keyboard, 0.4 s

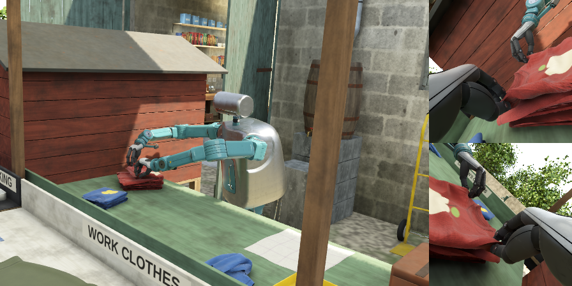R -415 629 2308, -15 88 -46, -28 -48 -83, 0, tips 17 42 123, 23 55 125, 5 54 123. L -337 630 2111, -44 83 34, 66 56 -50, 0, tips 17 -42 122, 22 -57 125, 5 -56 124. Base. Camera 718, 1 20 98, 100 -6 0

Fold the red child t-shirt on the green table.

R> d10 r33 w4 i1 l1 middle 0 -1 0 L> d10 r34 w5 k1 q2 l1
